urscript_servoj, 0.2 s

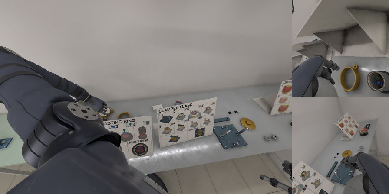R joints -18 23 23 141 48 -64 58, 430 -254 361, 41 73 -55, 86 -51 -2, 96, tips 15 -12 123, 21 106 124, 4 106 125, -13 107 122, -28 104 102. L joints 33 103 -98 89 -4 48 8, 219 552 165, 33 5 -94, -10 99 2, 64, tips 15 7 125, 15 -100 125, 6 -44 74, -10 -41 66, -21 -39 59. Torso joints 929. Base. Head 41 49. Camera 109 52 788, 50 43 -75, 66 -75 0
servoj([-0.3126, 0.4034, 0.4023, 2.4534, 0.8313, -1.1171, 1.0157]) # right
rq_move(0) # right
set_thumb([0.015, -0.012, 0.123]) # right
set_index([0.021, 0.106, 0.124]) # right
set_middle([0.004, 0.106, 0.125]) # right
set_ring([-0.013, 0.107, 0.122]) # right
set_little([-0.028, 0.104, 0.102]) # right
servoj([0.5791, 1.8013, -1.7188, 1.5502, -0.0614, 0.8385, 0.1404]) # left
rq_move(86) # left
set_thumb([0.015, 0.007, 0.125]) # left
set_index([0.015, -0.100, 0.125]) # left
set_middle([0.006, -0.044, 0.074]) # left
set_ring([-0.010, -0.041, 0.066]) # left
set_little([-0.021, -0.039, 0.059]) # left
set_torso([0.929])
set_base([0.000, 0.000, 0.0000])
set_head([0.7196, 0.8517])

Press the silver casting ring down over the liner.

servoj([-0.3113, 0.4044, 0.4025, 2.4546, 0.8312, -1.1194, 1.0175]) # right
servoj([0.6148, 1.8654, -1.6695, 1.5936, -0.1205, 0.8676, 0.2284]) # left
set_base([0.000, 0.000, 0.0003])
set_head([0.7178, 0.8511])
